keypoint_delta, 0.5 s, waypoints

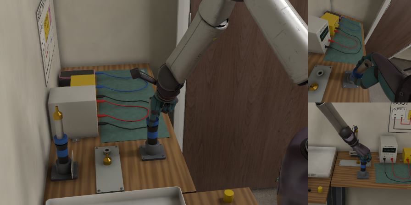R 1 645 1076, -28 96 0, 19 6 98, 32, tips 14 21 124, 23 67 125, 6 69 126, -10 42 56, -22 42 51. Camera 779, 0 48 88, 100 -1 0

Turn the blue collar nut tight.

R481500465511501605565500517t503523494i499490497m499489495r500500500l500500500
